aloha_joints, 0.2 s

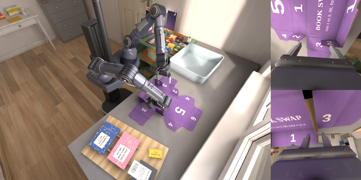R joints -6 72 -3 62 -6 94 17, 440 -113 59, -74 3 -67, -4 -100 0, 40. L joints -6 38 7 115 -59 30 -29, 460 132 104, 24 -1 -97, -97 1 -24, 101. Torso joints 515. Base. Camera 773 -610 953, -41 47 -78, 79 61 -5
[-0.105, 0.661, 0.117, 2.003, -1.038, 0.527, -0.509, 0.92, -0.106, 1.265, -0.051, 1.085, -0.103, 1.648, 0.301, 0.37, 0.515, 0.000, 0.000, 0.000]

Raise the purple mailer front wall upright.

[-0.121, 0.675, 0.088, 2.003, -1.076, 0.496, -0.466, 0.93, -0.130, 1.280, -0.065, 0.956, -0.151, 1.611, 0.276, 0.37, 0.515, 0.000, 0.000, 0.000]
